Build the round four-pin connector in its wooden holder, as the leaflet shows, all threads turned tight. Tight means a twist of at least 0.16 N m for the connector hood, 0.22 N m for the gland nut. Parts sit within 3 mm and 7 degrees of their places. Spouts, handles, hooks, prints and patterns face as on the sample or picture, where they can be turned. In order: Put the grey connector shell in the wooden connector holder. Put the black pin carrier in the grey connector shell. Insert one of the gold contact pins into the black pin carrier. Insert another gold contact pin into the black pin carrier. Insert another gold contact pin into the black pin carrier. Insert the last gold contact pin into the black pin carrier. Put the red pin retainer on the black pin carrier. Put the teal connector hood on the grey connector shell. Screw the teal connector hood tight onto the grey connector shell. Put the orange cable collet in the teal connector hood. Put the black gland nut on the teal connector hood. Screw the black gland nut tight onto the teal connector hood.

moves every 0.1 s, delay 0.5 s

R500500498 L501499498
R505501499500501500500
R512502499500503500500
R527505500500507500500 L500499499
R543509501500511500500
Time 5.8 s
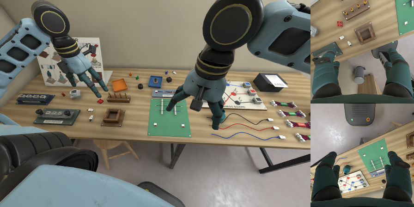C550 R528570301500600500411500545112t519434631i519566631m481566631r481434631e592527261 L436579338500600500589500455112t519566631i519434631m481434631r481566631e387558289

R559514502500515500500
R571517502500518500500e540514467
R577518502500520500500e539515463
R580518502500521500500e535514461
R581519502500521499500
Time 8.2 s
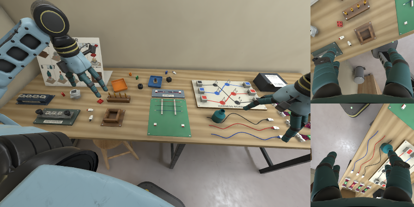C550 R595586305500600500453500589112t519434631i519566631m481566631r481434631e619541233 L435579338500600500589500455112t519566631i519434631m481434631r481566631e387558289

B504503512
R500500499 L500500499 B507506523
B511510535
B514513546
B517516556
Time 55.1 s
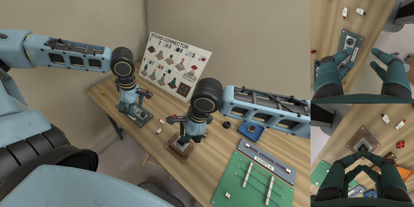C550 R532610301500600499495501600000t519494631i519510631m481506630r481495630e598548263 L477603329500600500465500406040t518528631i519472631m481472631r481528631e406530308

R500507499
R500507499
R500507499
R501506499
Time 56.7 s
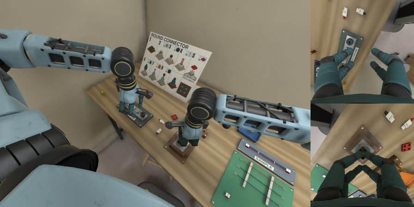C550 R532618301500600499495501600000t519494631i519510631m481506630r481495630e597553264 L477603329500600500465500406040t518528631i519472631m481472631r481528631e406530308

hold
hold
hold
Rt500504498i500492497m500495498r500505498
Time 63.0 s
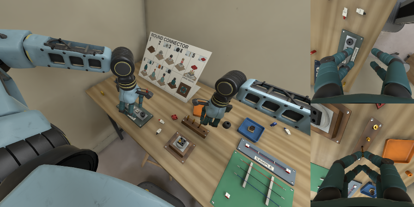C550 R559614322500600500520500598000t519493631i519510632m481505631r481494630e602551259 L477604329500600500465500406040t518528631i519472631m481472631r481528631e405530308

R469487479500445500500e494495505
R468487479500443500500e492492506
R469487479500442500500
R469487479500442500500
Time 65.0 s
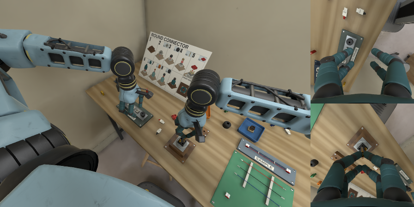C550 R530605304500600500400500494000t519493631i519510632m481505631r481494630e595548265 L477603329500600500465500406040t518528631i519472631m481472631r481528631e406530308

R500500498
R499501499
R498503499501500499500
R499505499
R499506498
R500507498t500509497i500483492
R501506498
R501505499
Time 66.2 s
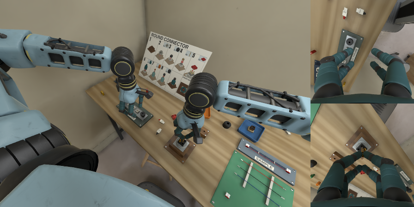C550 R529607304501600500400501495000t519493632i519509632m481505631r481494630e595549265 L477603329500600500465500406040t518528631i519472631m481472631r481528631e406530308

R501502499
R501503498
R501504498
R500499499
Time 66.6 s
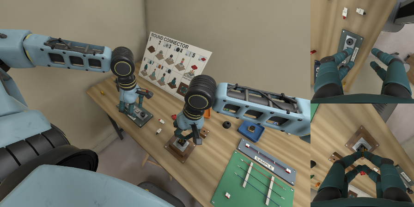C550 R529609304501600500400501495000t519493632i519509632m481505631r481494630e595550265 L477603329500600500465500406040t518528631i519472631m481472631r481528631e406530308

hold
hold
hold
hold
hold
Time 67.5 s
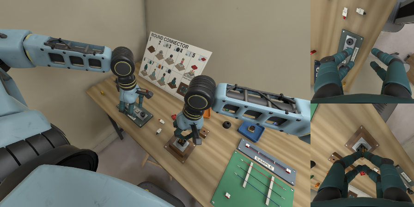C550 R529609304501600500400501495000t519493632i519509631m481505631r481494630e595550265 L477603329500600500465500406040t518528631i519472631m481472631r481528631e406530308

hold
hold
hold
hold
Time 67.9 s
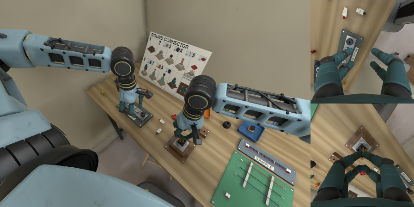C550 R529608304501600500400501495000t519493632i519509631m481505631r481494630e595550265 L477603329500600500465500406040t518528631i519472631m481472631r481528631e406530308

Rt500510495i500485493
hold
hold
R501500498500500501500
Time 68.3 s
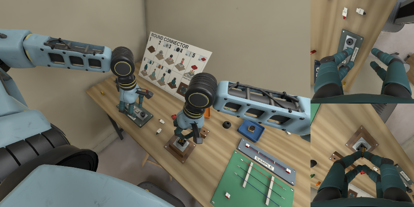C550 R529607304501600500400501495000t519493632i519509631m481505631r481494630e595549265 L477603329500600500465500406040t518528631i519472631m481472631r481528631e406530308

R503500498
R504501498
R503502498
R502503499
R501503499
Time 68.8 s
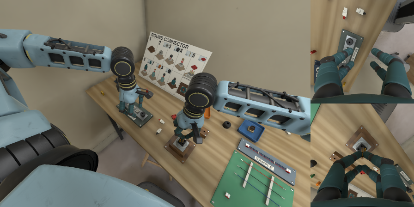C550 R529607304500600500400500495000t519493632i519509631m481505631r481494630e595549265 L477603329500600500465500406040t518528631i519472631m481472631r481528631e406530308

R501503499
hold
R500502498
R500502498
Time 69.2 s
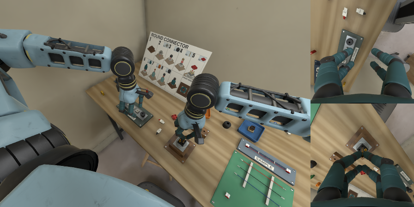C550 R530608304500600500400500495000t519493632i519509631m481505631r481494630e596550265 L477603329500600500465500406040t518528631i519472631m481472631r481528631e405530308

R500503499
R500503499
R500503499
R500504498
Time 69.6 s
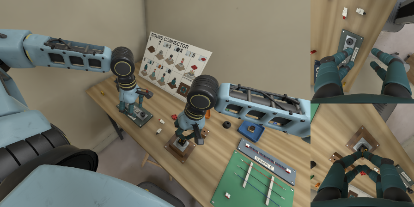C550 R530609304500600500400500495000t519493632i519509631m481505631r481494630e596550265 L477603329500600500465500406040t518528631i519472631m481472631r481528631e406530308

R500506498
R500507498
R501507499
R501507498
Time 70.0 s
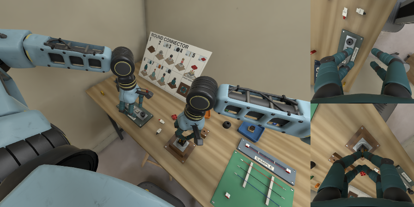C550 R530610304500600500400500495000t519493632i519509631m481505631r481494630e596551265 L477603329500600500465500406040t518528631i519472631m481472631r481528631e406530308

R501506498
R500506498
R500506498
R500507498
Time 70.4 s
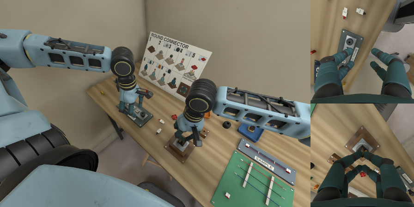C550 R530612303500600500400500495000t519493632i519509631m481505631r481494630e596552265 L477603329500600500465500406040t518528631i519472631m481472631r481528631e406530308

R500507498
R500507499
R500507499
R500507499
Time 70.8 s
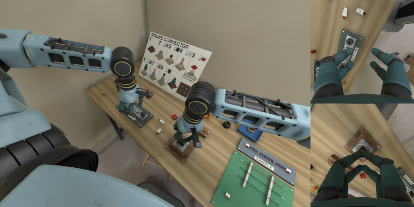C550 R530614303500600500400500495000t519493632i519509631m481505631r481494630e596553265 L477603329500600500465500406040t518528631i519472631m481472631r481528631e406530308

R500506498
R501506498
R501506498500500500500
R501507499
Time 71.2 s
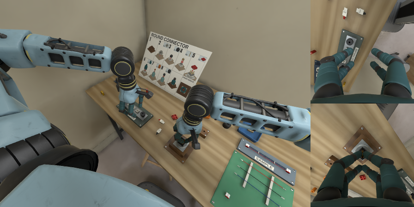C550 R530617303500600500400500495000t519493632i519509631m481505631r481494630e596554265 L477603329500600500465500406040t518528631i519472631m481472631r481528631e406530308

R500506499
hold
hold
hold
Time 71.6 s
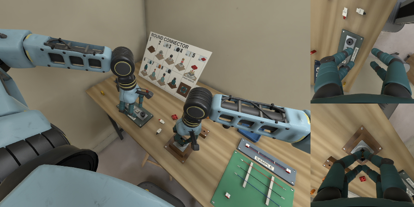C550 R530619303500600500400500495000t519493632i519509631m481505631r481494630e596555265 L477603329500600500465500406040t518528631i519472631m481472631r481528631e406530308

hold
Rt500507497i500490496m500492496r500507497
Rt500502499i500498499m500498499r500502499
Rt500498500i500502500m500502500r500498500
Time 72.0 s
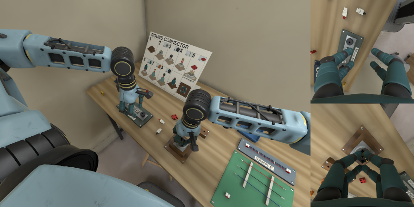C550 R530621303500600500400500495000t519493632i519509631m481505631r481494630e595556265 L477603329500600500465500406040t518528631i519472631m481472631r481528631e406530308

Rt500496500i500503500m500504500r500496500
Rt500493500i500506500m500507500r500494500
Rt500493499i500506499m500507500
Rt500496499i500503499r500496500
hold
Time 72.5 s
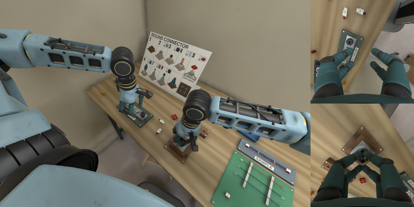C550 R530621303500600500400500495001t519492632i519510632m481506631r481493630e595556265 L477603329500600500465500406040t518528631i519472631m481472631r481528631e406530308

Ri500499500
Rm500501500
hold
hold
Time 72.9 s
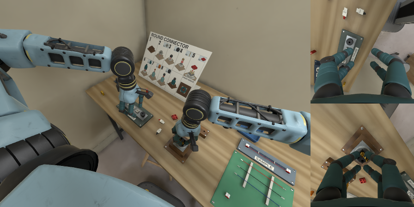C550 R530621303500600500400500495014t519485631i519515631m481512631r481488631e595556265 L477603329500600500465500406040t518528631i519472631m481472631r481528631e406530308

R501487499t500497500i500503500m500503500r500496500
R501476500r500496501
R503470504500499500500m500503500
R505474512500497500500i500501500
R509484526500494500500r500499500e494491504
R513495540500491500500e488495508
R518502554500489500500
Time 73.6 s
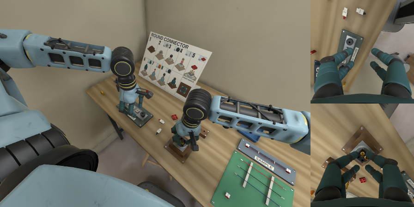C550 R530617303500600500400500495017t519483631i519516631m481516631r481484631e596555265 L477603329500600500465500406040t518528631i519472631m481472631r481528631e406530308

R521506562501487500500
R521506562501487500500
R520507557501487500500
R515508544501490500500
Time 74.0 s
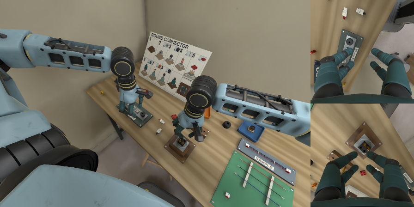C550 R532611310500600500401500489019t519482631i519518631m481518631r481482631e594552266 L477603329500600500465500406040t518528631i519472631m481472631r481528631e406530309

R511512530502493500500
R506518516
R503523507502498499500
R502523501
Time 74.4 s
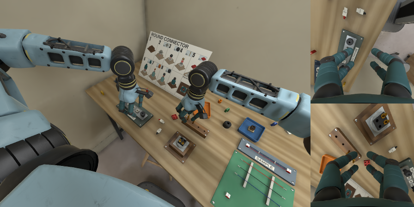C550 R538613330499600499403499475019t519482631i519518631m481518631r481482631e586553270 L477603329500600500465500406040t518528631i519472631m481472631r481528631e405530308

R501519499e497506500
hold
R500505499
hold
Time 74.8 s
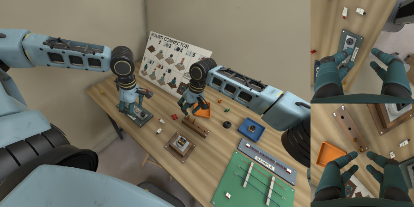C550 R541618338499600499405499469019t519482631i519518631m481518631r481482631e581556273 L477603329500600500465500406040t518528631i519472631m481472631r481528631e406530308

hold
hold
hold
hold
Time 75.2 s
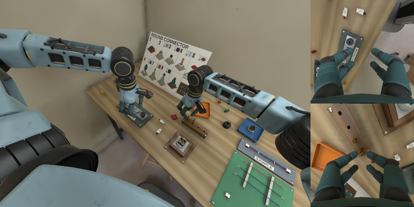C550 R541624338500600500405500469019t519482631i519518631m481518631r481482631e580559273 L477604329500600500465500406040t518528631i519472631m481472631r481528631e406530308

hold
Rt500504500i500495500m500495500r500505500
R501500498
Rt500504500i500495500r500505500
Rt500504500i500495500m500495500r500505500
Rt500504500i500495500m500495500r500505500
Rt500504500i500495500m500495500r500505500
Rt500504500i500495500m500495500r500505500
Ri500497500m500495500r500505500
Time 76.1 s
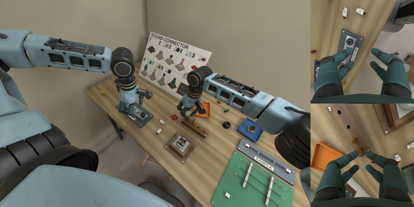C550 R541624338500600500405500469012t519485631i519514631m481514631r481486631e580559273 L477604329500600500465500406040t518528631i519472631m481472631r481528631e406530308

Rt500501499i500497498m500499499r500502499
Rt500504498i500492496m500495497r500506497
Rt500507497i500487494m500490495r500510495
Rt500508496i500487494m500488494r500511494
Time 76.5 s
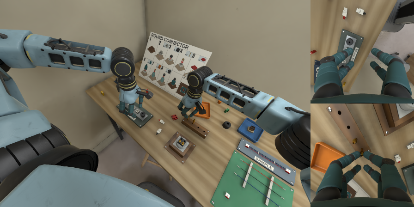C550 R541624338500600500405500469004t519489631i519509631m481509631r481491631e580559273 L477604329500600500465500406040t518528631i519472631m481472631r481528631e406530308

Rt500508496i500487494
Rr500511495
hold
hold
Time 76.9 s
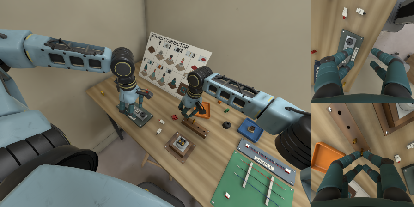C550 R541624338500600500405500469002t519490631i519508631m481507630r481494631e580559273 L477604329500600500465500406040t518528631i519472631m481472631r481528631e406530308

R501487499
R501474499
R501463498
R500460497500499500500
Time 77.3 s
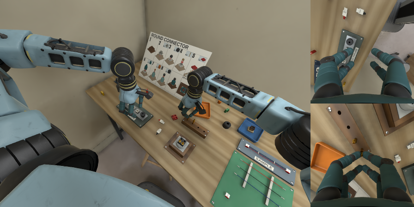C550 R541624338500600500405500469001t519491630i519508631m481506630r481494630e580559273 L477604329500600500465500406040t518528631i519472631m481472631r481528631e406530308

R498467491500492500500
R494477482500483500500
R489482467500468500500e518491492
R484483454500455500500e523488488
R480481444500445500500
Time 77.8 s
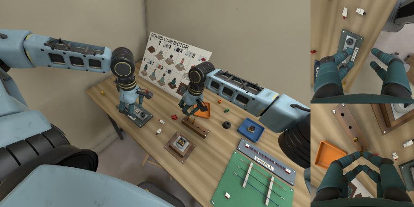C550 R541616338500600500405500469001t519491630i519508631m481506630r481494630e581555273 L477604329500600500465500406040t518528631i519472631m481472631r481528631e406530308

R479481439499440500500
R478480438499438500500
R479483440499440500500
R483493449499449500500e509497494
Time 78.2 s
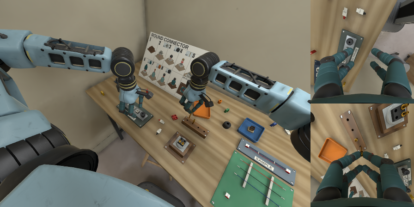C550 R539608332500600501414500449001t519491630i519508631m481506630r481494630e587551270 L477604329500600500465500406040t518528631i519472631m481472631r481528631e406530308

R487504461499462500500
R492512476499477500500
R496515488
R499512495
